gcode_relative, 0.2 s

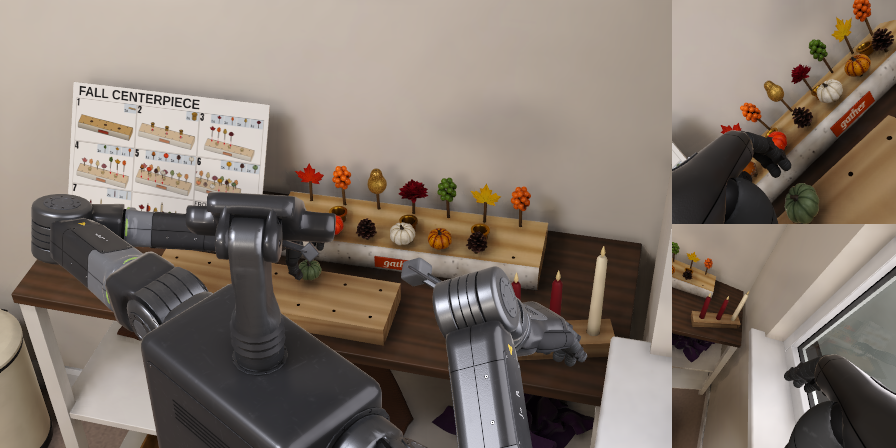R 187 -261 460, 0 0 -100, 100 0 0, 96, tips 15 -12 123, 21 106 124, 4 106 125, -13 107 122, -28 104 102. L 423 403 97, 23 8 -97, -92 -31 -24, 57, tips 15 -11 124, 24 -82 125, 7 -83 125, -10 -40 66, -21 -40 59. Base. Camera -560 -802 1446, 51 58 -63, 72 -69 -6

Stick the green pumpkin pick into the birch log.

T2 G91 G1 X0.6 Y0.6 Z-10.1 A0.0 B0.0 C0.0 S46.8
T2 M100 (thumb) 0.4 -5.2 0.0
T2 M100 (index) 0.0 5.1 0.0
T2 M100 (middle) 0.0 5.0 0.0
